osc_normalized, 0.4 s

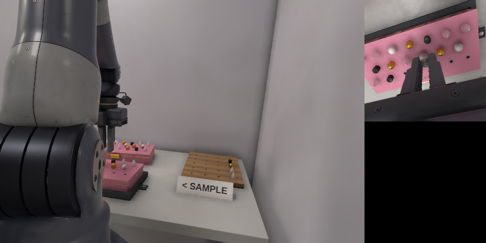R 322 238 966, 1 0 -100, 40 -92 0, 13. Base. Camera -51 -260 1174, 83 52 -19, 54 -84 6

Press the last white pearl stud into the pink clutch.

[-0.345, 0.210, -0.062, 0.000, 0.000, 0.000, 0.99, 0.000, 0.000, 0.000]
